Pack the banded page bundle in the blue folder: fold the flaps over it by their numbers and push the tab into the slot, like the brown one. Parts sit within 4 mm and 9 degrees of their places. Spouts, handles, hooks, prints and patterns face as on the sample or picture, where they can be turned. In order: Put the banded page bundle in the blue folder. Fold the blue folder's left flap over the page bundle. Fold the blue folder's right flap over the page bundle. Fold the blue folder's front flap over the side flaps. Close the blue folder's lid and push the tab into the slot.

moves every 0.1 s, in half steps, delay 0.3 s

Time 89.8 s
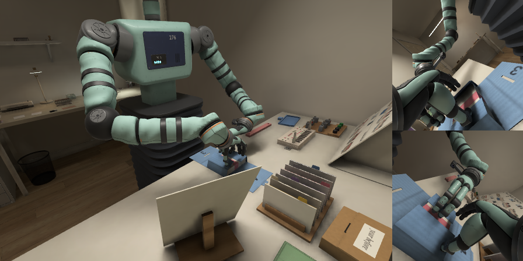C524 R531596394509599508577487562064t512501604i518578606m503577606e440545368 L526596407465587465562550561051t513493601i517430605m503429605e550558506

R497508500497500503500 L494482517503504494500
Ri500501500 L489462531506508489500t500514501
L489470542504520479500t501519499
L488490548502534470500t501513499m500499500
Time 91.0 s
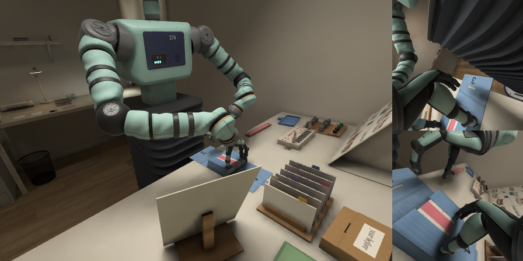C524 R533598395499600499578501563068t512499605i518579606m503580606e446543369 L521593428492597479596513524064t513504604i517428605m503427605e563547510

L479516518492532458500t500497500i500499500m500499500
L479516518490532459500t500499500i500498500m500498500
L482516515492528463500
L483514514492524469500
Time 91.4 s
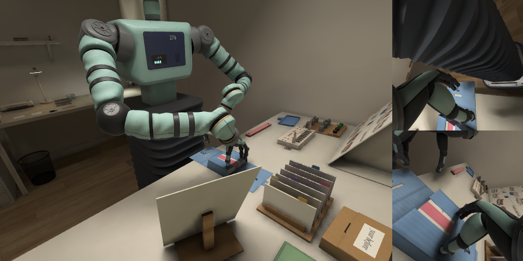C524 R533598395499600499578501563068t512498605i518579606m503580606e446543369 L518596435516595474599483497059t513498604i517427605m503426605e563547508

L487510513493518476500
L491506508497512483500
L496502504499506490500
hold
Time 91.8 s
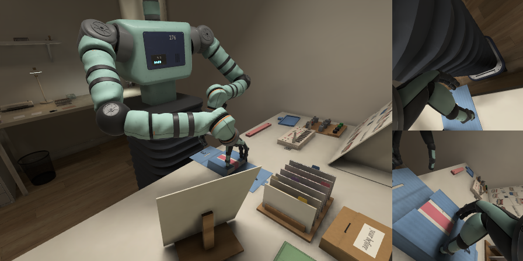C524 R533598395499600499578501563068t512498605i518579606m503579606e446543369 L515600437535586461587455479060t513497604i517425605m503425605e561550506

L499498501
hold
R500498500500500500500
hold
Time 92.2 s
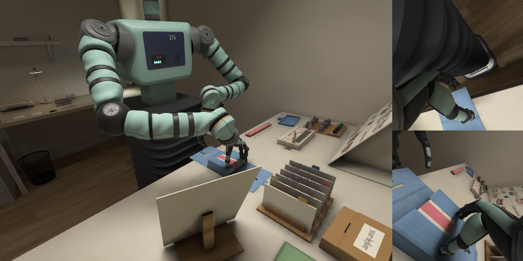C524 R533598395499600499578501563068t512498605i518579606m503579606e446543369 L514601438540582458581448475060t513497604i517425605m503424605e559551505

hold
hold
hold
R499496501
hold
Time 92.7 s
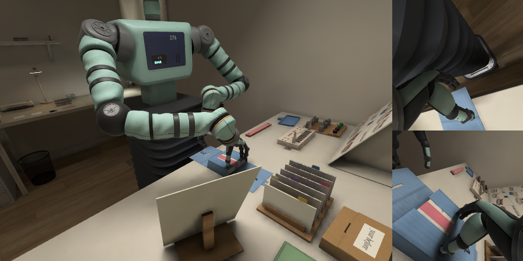C524 R533598395499600500578501563068t513498605i518579606m503579606e446543369 L514601438539582458582448475060t513497604i517425605m503424605e559551505

hold
hold
R497506500499500501500 L500510500500502500500
R494510500t501500500i500501500m500501500 L503522500
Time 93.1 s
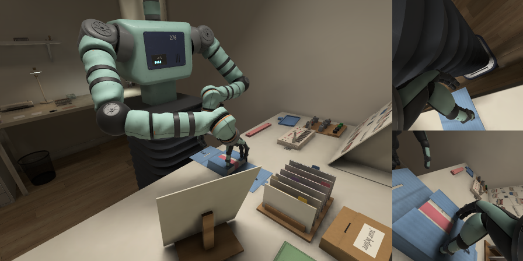C524 R533598395499600499578501563068t513498605i518579606m503579606e446543368 L514601438539582458582448475060t513497604i517425605m503424605e559551505

R493510499499498501500t500498500i500503500m500503500 L504516499
Rt500496500i500504500m500504500 L506502494
Ri501503500m500504500 L506490494
Rt500497500 L504480496
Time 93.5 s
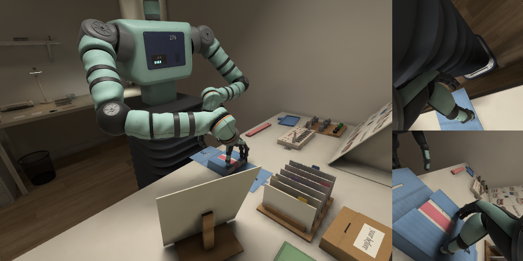C524 R533598395499600499578501563068t512499605i517580605m503579606e446543369 L514603438539582458581448474060t513497604i517425605m503424605e559551505

R499508501i501501500 L506476494
L509476492
Ri501498500 L514482486
Rt500502501i500497501 L518490479497500497500
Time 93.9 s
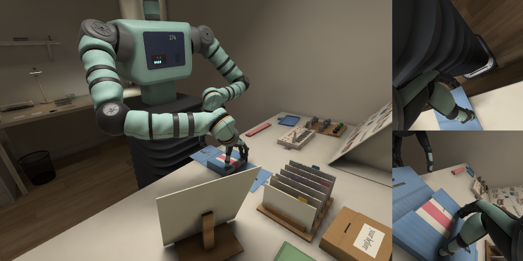C524 R532599395499600499577501563077t512494605i517585605m503583606e446543369 L515602437539582458581448474060t513497604i517425605m503424605e560551504

L521498476494500494500m501501500
L524500476492500491500
L524502479490500490500
L524502482490500490500
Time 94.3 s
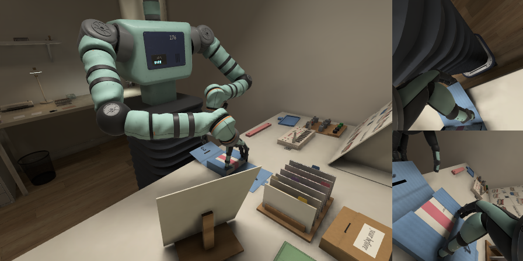C524 R533599395499600499577501563079t512493604i517587605m503584606e446543369 L518599434539581457581447475060t513497604i517425605m503424605e562548502

L523498483m499500500
L521494485e503498500
L517484486e506494497
L514472486499498501500e513486490
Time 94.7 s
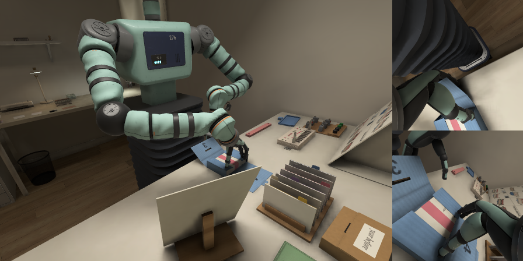C524 R533599395499600499577501563078t512494605i517587605m503584606e446543369 L524599429545575452577440478060t513497604i517424605m504425605e562548501

L516468485499494504500
L518470485500490511500
L520476483501484516500m500501500
L523482483503478517500
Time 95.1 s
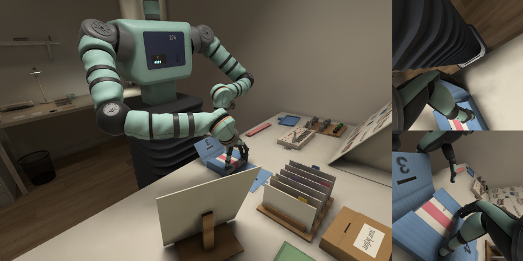C524 R533599395499600499577501563078t512494605i517587605m503584606e446543369 L528596425545575451577440479060t513497604i517424605m503424605e564546500

L520488486504470518500
L517494489507460518500m500502500
L513500490510454516500
L509506492513450510500m499504500
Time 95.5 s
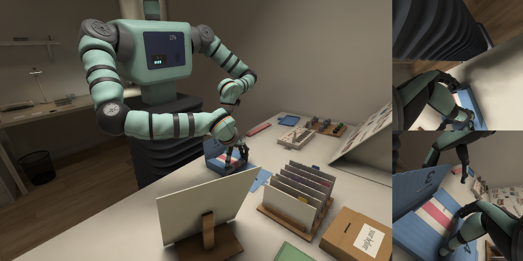C524 R533599395499600499577501563078t512494605i517587605m503584606e446543369 L533591422542580457585449488061t513497604i517424605m503423605e567543499

L504508493518448504500
L499506496523450500500m498506500e489508466
L497506497528452500500
L496506499533458504500
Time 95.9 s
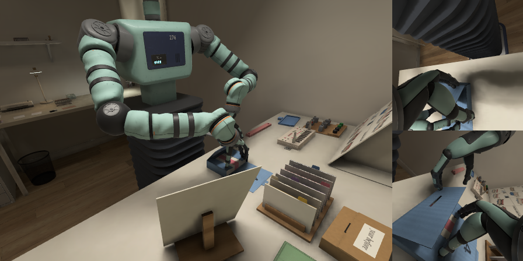C524 R533599395499600499577501563078t512494605i517587605m503584606e446543369 L535592421543588478590459515061t513497604i517424605m505421605e567542496

L497506500523474503500
L500508500
Li501497500m500499500
Lm501498500
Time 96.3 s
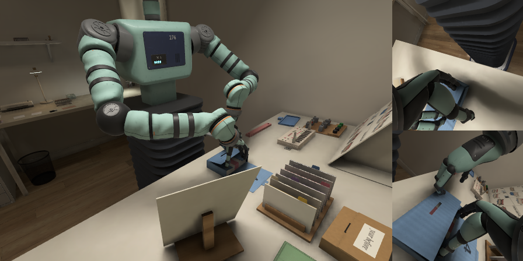C524 R533599395499600499577501563078t512494605i517587605m503584606e446543369 L535593421543589513582456537058t513497604i517426605m503427605e566542487

Li501495500m501497500
Lm501497501
Li500494500m500497501
Lm500497501
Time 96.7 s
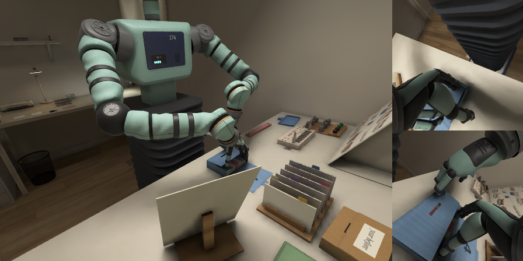C524 R532599395499600499577501563078t512494605i517587605m503584606e446543369 L534593421541589518581455538057t513497604i518427605m503427605e565542485

Li500493500m500496500
R499504501496500507500
R500498503489500514500 Li500492499
R501496501486500517500
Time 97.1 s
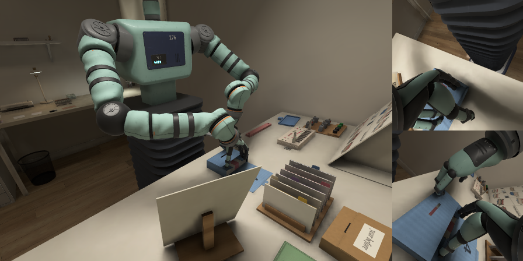C524 R533599395499600499577501563078t512494605i517587605m503584606e446543369 L534593421541589518581455539058t513497604i518427605m503426605e566542485

R499500499 Li500491499m500496500
R494498497496500504500
R496484496t501499500i500497501m500501500
R503470492497502503500 Li500491499
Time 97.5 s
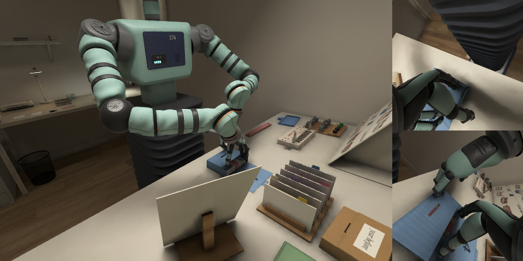C524 R533598395492599494577510563078t512495605i517587605m503584606e450540368 L534593421541589518581455539058t513497604i518427605m504425605e566542485

R511464480499510504500
R514472469499522504500
R514484463497536506500 Li500490499
R511494460499546507500t500504500i500496500m500496500
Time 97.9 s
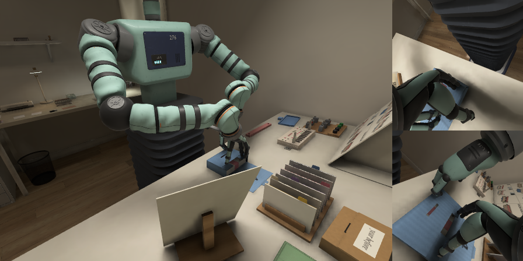C524 R533595394490599492577513562077t513495605i517585606m503585606e450538367 L535593421541589518581455539059t513497604i518426605m504424605e566542486

R510498459499548507500 Lm500497501
R509498458497548508500t500508500i500493500m500492500 Li500490499
R507498459497548508500t500503500i500497500m500496500
R509502460496548507500t500506500i500494500m500496500 Li500489499
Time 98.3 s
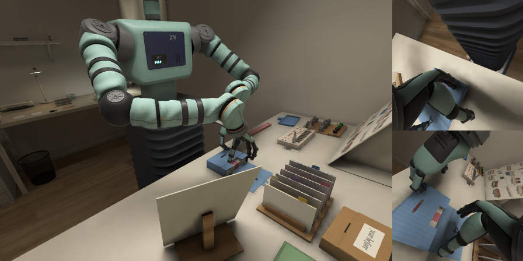C524 R536591386483598494590518540076t513495605i517584606m503584606e452535365 L535593421541589518581455539059t513497604i518426605m504424605e566542486

R511508460497548508500t500503500i500497500m500495500
R513518465499548510500i500497500
R513530473500544511500t500502500i501497500m500495500 Lm499498500
R513536479501538510500t500503500m500495500 Li500488498
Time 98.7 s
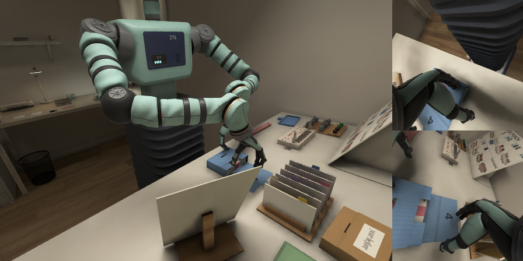C524 R538591377476597500597524505063t513502605i517577606m503578606e454533365 L535593421541589518581455539059t513497604i518426606m504424605e566542486

R510530484501528507500i500497500
R506520492500518506500i500497500
R501508496499510501500t500503500
Rt499500500i500501500 Li500488498
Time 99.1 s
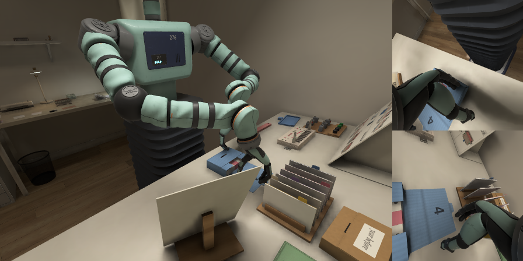C524 R540598371469595510591532473055t513505605i518573606m503572606e460533369 L535593421541589518581455538059t513497604i518426606m503424605e566542486

Rt500499500i500501500 Li500487498
Rt500499500
Li501487497m500499500
hold
